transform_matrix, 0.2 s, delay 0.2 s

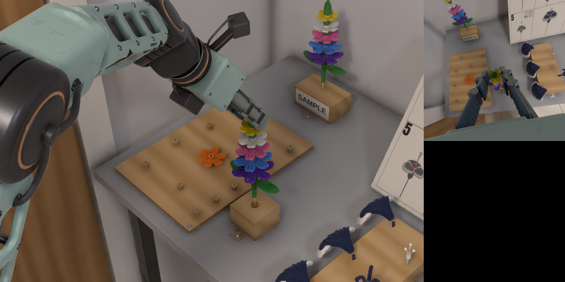R 590 -74 243, 55 -18 -81, -30 -95 1, 28. Base. Camera -152 -437 919, 65 38 -66, 46 -89 -6
matrix: 0.778 -0.298 0.553 0.590 -0.236 -0.955 -0.181 -0.074 0.582 0.010 -0.813 0.243; gripper: 0.028
base: 0.000 0.000 0.000

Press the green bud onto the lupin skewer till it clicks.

matrix: 0.779 -0.298 0.552 0.581 -0.237 -0.954 -0.181 -0.071 0.581 0.011 -0.814 0.252; gripper: 0.045
